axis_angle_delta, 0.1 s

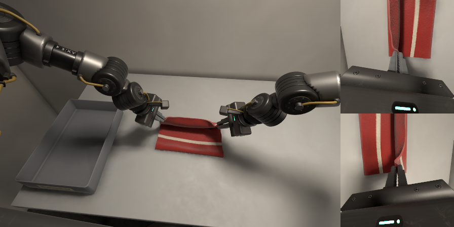R 529 -133 102, 33 37 -87, 88 21 43, 6. L 528 106 102, 34 -37 -86, -88 21 -43, 3. Base. Head 8 50. Camera 126 12 622, 64 9 -77, 14 -99 0

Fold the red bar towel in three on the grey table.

right position: -2.3 -0.1 -1.3; rotation: -0.24 -0.54 0.81 8.0; gripper: 0.7
left position: -2.3 -0.1 -1.2; rotation: 0.25 -0.50 -0.83 8.5; gripper: 0.0
base: 0.0 0.0 0.0
head: 0.1 0.0
